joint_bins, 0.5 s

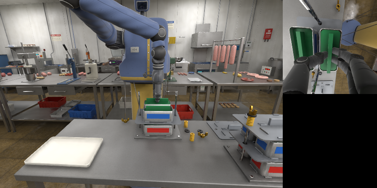R joints 108 3 -107 126 -66 8 28, 450 135 191, -4 -2 -100, -100 -8 4, 7, tips 0 -16 176, 15 13 178, -15 13 177. Torso joints 793. Base. Camera 1257 167 485, -94 -15 -31, -15 99 -2

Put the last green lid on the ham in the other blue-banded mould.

125 127 125 127 128 124 128 0 128 128 128 128 128 128 128 128 128 128 128 128 128
